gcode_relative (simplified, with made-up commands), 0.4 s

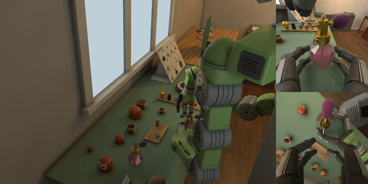R 455 -80 966, 10 4 -99, -93 36 -8, 30, tips 19 -23 147, 18 22 146, -18 22 147, -18 -23 146. L 428 -124 856, 48 -82 -29, -86 -50 -1, 59, tips 18 38 146, 18 -38 146, -18 -38 146, -18 38 145. Base. Camera -319 790 1766, 70 -50 -51, -57 -82 2

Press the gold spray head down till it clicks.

T1 G91 G1 X14.6 Y52.7 Z1.7 A-8.7 B-8.3 C45.7 S34.7
T2 G91 G1 X0.0 Y0.0 Z0.0 A0.0 B0.0 C0.0 S44.6
